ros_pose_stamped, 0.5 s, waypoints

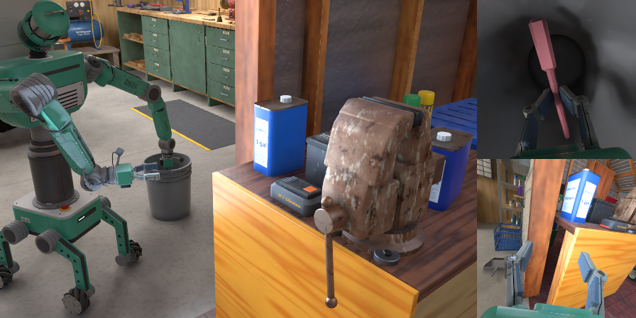R 613 -112 689, 81 59 0, 59 -81 -1, 76. L 155 702 221, 0 0 -100, 57 -82 0, 12. Base. Camera 1421 -1322 1339, -35 85 -39, 93 38 0
right_pose: {position: {x: 0.6131, y: -0.1125, z: 0.6892}, orientation: {x: -0.674, y: -0.219, z: -0.670, w: 0.222}}
right_gripper: {position: 0.0763}
left_pose: {position: {x: 0.1555, y: 0.7016, z: 0.2209}, orientation: {x: 0.954, y: 0.301, z: -0.001, w: 0.002}}
left_gripper: {position: 0.0122}
base: {forward: 0.0000, left: 0.0000, turn_left: 0.000}

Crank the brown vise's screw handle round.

right_pose: {position: {x: 0.6131, y: -0.1125, z: 0.6892}, orientation: {x: -0.673, y: -0.219, z: -0.670, w: 0.221}}
left_pose: {position: {x: 0.1553, y: 0.7015, z: 0.2212}, orientation: {x: 0.953, y: 0.302, z: 0.000, w: 0.001}}
left_gripper: {position: 0.0460}
base: {forward: 0.0000, left: -0.0001, turn_left: 0.000}
